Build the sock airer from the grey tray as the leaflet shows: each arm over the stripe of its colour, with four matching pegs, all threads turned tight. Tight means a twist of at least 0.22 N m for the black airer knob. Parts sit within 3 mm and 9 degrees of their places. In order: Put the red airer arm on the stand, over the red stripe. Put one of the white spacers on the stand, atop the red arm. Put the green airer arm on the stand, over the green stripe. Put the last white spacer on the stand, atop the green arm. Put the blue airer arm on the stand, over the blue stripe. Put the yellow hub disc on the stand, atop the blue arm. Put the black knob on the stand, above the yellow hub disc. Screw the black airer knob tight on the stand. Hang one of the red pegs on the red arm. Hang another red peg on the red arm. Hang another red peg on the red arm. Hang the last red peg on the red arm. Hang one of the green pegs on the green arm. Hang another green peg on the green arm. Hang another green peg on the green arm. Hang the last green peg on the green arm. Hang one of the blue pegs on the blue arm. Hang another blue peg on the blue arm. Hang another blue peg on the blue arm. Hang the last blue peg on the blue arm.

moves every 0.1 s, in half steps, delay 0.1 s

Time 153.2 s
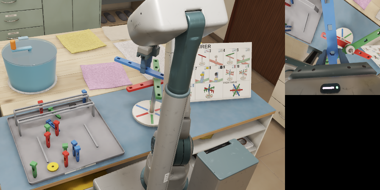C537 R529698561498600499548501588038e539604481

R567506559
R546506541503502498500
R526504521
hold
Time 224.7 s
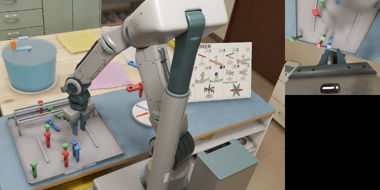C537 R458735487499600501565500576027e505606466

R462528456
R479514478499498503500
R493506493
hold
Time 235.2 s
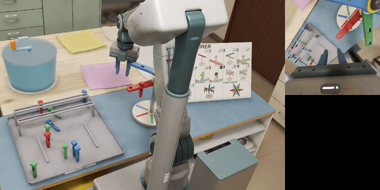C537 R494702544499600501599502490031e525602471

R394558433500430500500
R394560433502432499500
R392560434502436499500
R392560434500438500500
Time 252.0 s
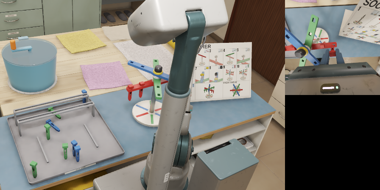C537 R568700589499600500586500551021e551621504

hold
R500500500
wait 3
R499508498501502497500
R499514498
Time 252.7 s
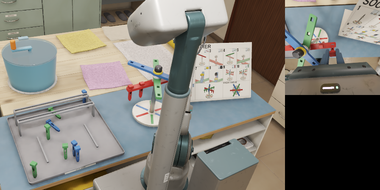C537 R568700589500600501586500551021e551621504

R499518498
R502516499500502500500
R502518499
R500520500
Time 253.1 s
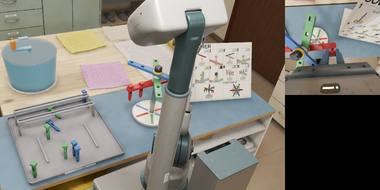C537 R568703589501600501587499550021e551621505

R500532500
R500544500
R500554500
R498556501
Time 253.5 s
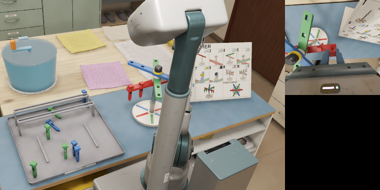C537 R568711589501600500587499549021e551623507

R498546501
R500534500
R500516500
hold
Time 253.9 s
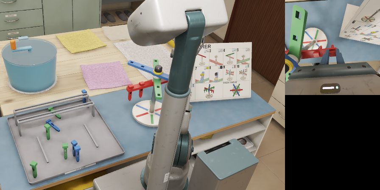C537 R568720589501600501587499550021e551626509

hold
R500502500500500500511
hold
hold
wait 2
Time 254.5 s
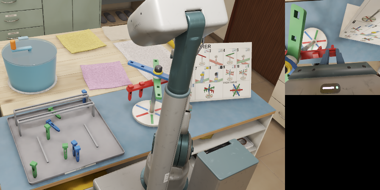C537 R568720589501600501587499550032e551626509

hold
hold
hold
R498482501500498500500
R498460504500496500500
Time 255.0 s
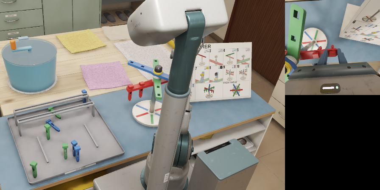C537 R568719589501600501587499550032e551625509

R495432508500494500500
R495412510500492500500
R490390514500490500500
R485378514500488500500
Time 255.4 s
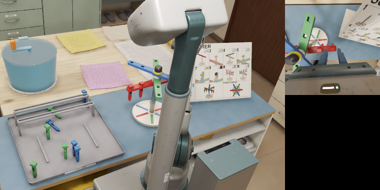C537 R567702591501600501584499555032e551622506

R479386511498488501500
R468408509497488499500
R448438505497488499500
R425462502500490500500
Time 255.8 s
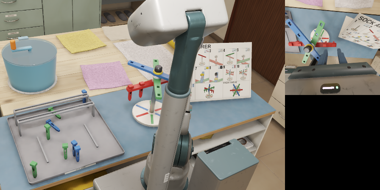C537 R560682594501600500579499562032e548622506

R399490495500492500500
R379512491500494500500
R370532487497494499500
R369544486
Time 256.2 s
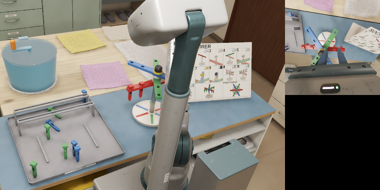C537 R536683592501600500576499565032e539620504

R372554483500496500500
R375558484
R376560483500498500500
R379564483
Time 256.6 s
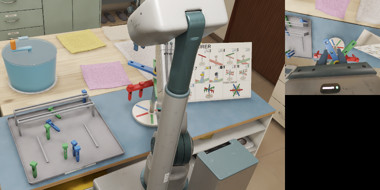C537 R510695589501600499574499567032e528621504

R381568482500498500500
R383568481500498500500
R381570480
R381570480500498500500
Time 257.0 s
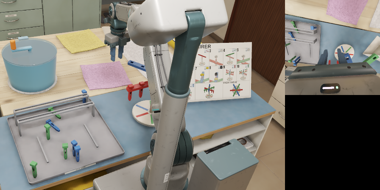C537 R486709585502600499574499568032e517627506

R383570478
R385570477500498500500
R384572476
R384574473500498500500
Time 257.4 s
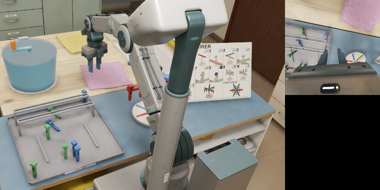C537 R462724580502600499573499569032e503637509

R385574470500496500500
R388574468
R390576464501496502500
R394576462
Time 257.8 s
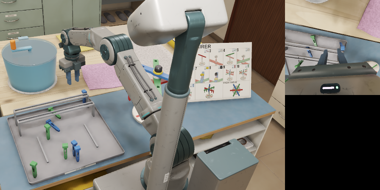C537 R438739573502600499571499570032e489651509

R403572461501496502500
R414568460500496500500
R435554466500496500500
R456538474
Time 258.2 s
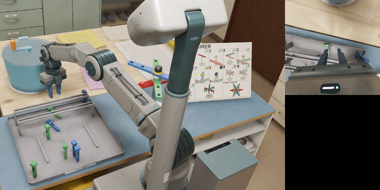C537 R420753565503600499569499572032e478667507

R478518485
R492506495
hold
R500500500
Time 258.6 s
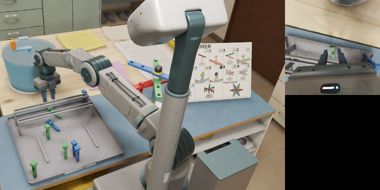C537 R417756564502600499569499573032e476670506

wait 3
R500518500498498501500
R499534498
R500546500
R500542500
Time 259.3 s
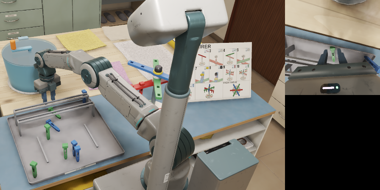C537 R417760563502600498568500573032e476673507

R500534500
R500526500
R500514500
hold
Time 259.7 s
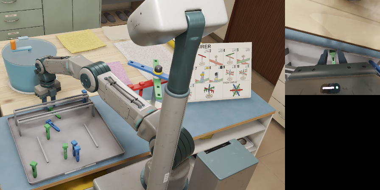C537 R417767563502600498568500573032e476677507

hold
R500502500
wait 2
R500502500499500498468
hold
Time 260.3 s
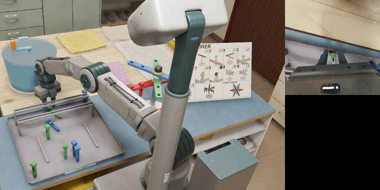C537 R417767563502600498568500573032e476677507

hold
hold
hold
hold
R503494498498504501500
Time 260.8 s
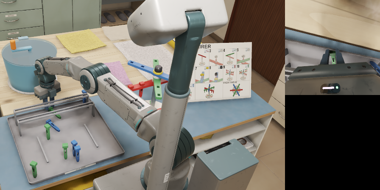C537 R417767563502600498568500573021e475678507

R504484495496510501500
R506472491493522500500
R508468487488532500500
R510468489487534502500
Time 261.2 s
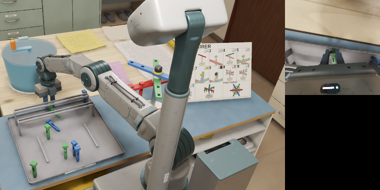C537 R418763562501600493578503563021e477674507

R508472490487530502500
R505478492491518501500
R502484496498504501500
R501490502503486501500
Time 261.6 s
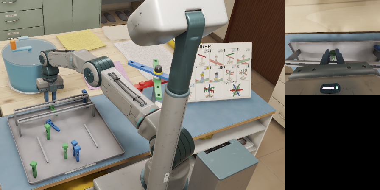C537 R419758560499599487586508551021e478671508

R498492508507470500500
R493492512510452501500
R492488513513438501500
R491486515514430503500
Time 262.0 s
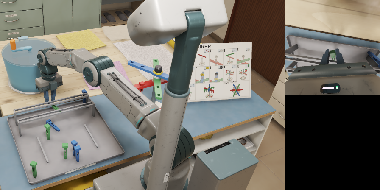C537 R418756562501600493566504575021e478670507

R490484518513428506500
R490486518513428508500
R489486517513430508500
R489490512511440510500
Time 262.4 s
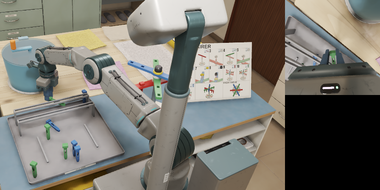C537 R416753566498600503520498598021e479666507

R491490508507454507500
R496490505504466502500
R500484500503474498500
R505476497505476492500
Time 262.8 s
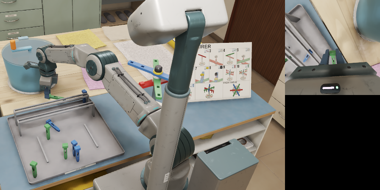C537 R415751567495600505493494600021e481664508

R507466493506476487500
R510462493506476484500
R508464495506478484500
R509468496505486490500
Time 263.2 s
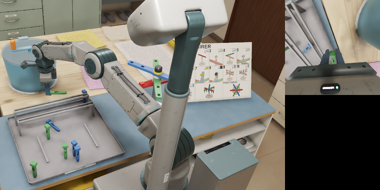C537 R417744566503600509475492597021e479660505

R508472495501500497500
R516470492498520508500
R525466491497536517500
R537462488496548524500
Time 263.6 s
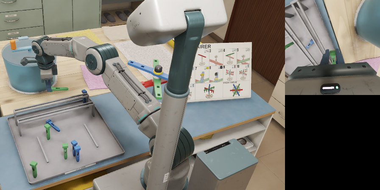C537 R420737564500600509486491599021e483651504

R548462485499556527500
R561460484501562531500
R570456483505564533500
R577454486509564532500
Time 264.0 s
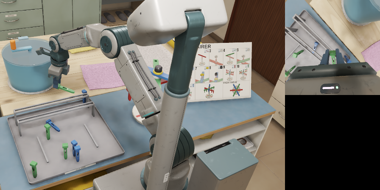C537 R432729561483598514530492595021e497630498

R581456488514564532500
R584458490517566530500
R584456490519566528500
R584458490523564523500
